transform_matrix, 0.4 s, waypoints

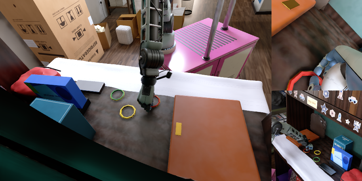R 680 482 -3, 0 0 -100, 71 70 0, 0, tips 15 29 90, 16 45 91, 5 36 57, -8 34 51, -17 33 46. Camera 818 821 526, -18 -65 -74, -90 41 -15
matrix: -0.705 0.710 0.001 0.680 0.710 0.705 0.003 0.482 0.002 0.003 -1.000 -0.003; gripper: 0.000; thumb: 0.015 0.029 0.090; index: 0.016 0.045 0.091; middle: 0.005 0.036 0.057; ring: -0.008 0.034 0.051; little: -0.017 0.033 0.046

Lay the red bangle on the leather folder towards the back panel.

matrix: -0.704 0.710 0.001 0.680 0.710 0.704 0.002 0.483 0.001 0.002 -1.000 0.003; thumb: 0.015 0.033 0.088; index: 0.016 0.042 0.090; middle: 0.005 0.037 0.054; ring: -0.008 0.035 0.049; little: -0.018 0.035 0.044
